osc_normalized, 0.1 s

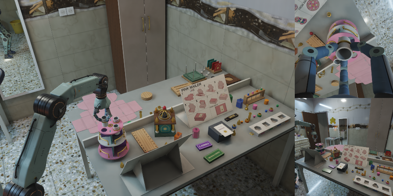R 549 145 336, -2 0 -100, -3 100 0, 30, tips 0 -22 146, 21 12 146, -20 12 146. Base. Camera -159 -855 1271, 61 56 -56, 66 -75 -4

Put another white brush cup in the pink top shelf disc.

[0.026, 0.052, -0.021, 0.002, 0.001, 0.024, 0.78, 0.000, 0.000, 0.000, 0.000, 0.000, 0.000, 0.000, 0.000, 0.000, 0.000, 0.000, 0.000]
